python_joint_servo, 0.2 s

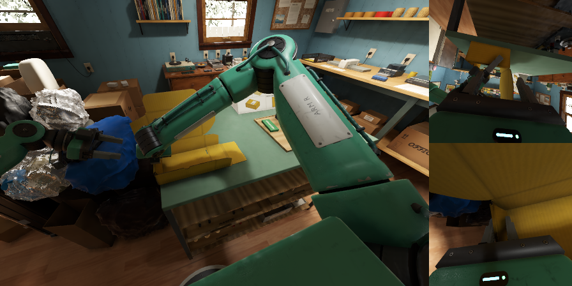R joints 114 8 -120 105 68 -57 113, 604 59 48, 56 11 -82, -4 -98 -17, 22. L joints 74 55 -70 97 129 -61 121, 610 174 128, 2 -86 -52, 100 2 0, 76. Torso joints 529. Base. Head -20 41. Camera 133 -27 487, 70 -26 -66, -34 -94 0
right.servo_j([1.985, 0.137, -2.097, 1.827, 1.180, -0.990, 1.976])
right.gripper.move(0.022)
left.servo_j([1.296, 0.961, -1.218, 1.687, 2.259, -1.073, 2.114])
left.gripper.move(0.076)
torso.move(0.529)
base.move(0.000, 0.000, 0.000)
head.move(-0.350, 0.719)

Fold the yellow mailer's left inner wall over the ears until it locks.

right.servo_j([1.975, 0.140, -2.098, 1.818, 1.178, -0.978, 1.973])
right.gripper.move(0.012)
left.servo_j([1.319, 0.954, -1.228, 1.684, 2.238, -1.101, 2.127])
left.gripper.move(0.040)
head.move(-0.348, 0.719)
